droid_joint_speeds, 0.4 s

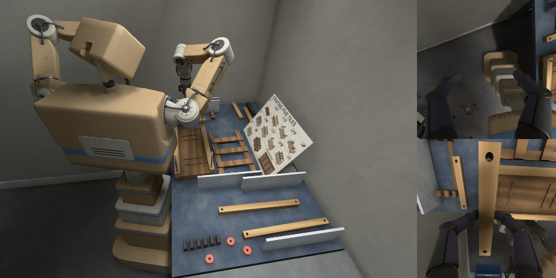R joints 128 25 -112 114 -72 28 -20, 355 -199 209, 0 0 -100, -96 -29 0, 19, tips 0 -18 146, 0 17 146. L joints 141 19 -121 99 -72 44 -106, 384 203 291, 0 0 -100, 0 -100 0, 100, tips 0 59 146, 0 -58 147. Torso joints 483. Base. Camera -566 -426 821, 73 8 -68, 12 -99 2

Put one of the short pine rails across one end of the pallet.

[-0.04, -0.02, -0.02, -0.01, 0.00, -0.03, 0.02, 0.97, 0.000, 0.000, 0.000, 0.000, 0.000, 0.000, 0.00, 0.00, 0.00, 0.00, 0.00, 0.00, 0.00, 0.21, 0.000, 0.000, 0.000, 0.000, 0.000, 0.000, 0.000, 0.000, 0.000, 0.000]
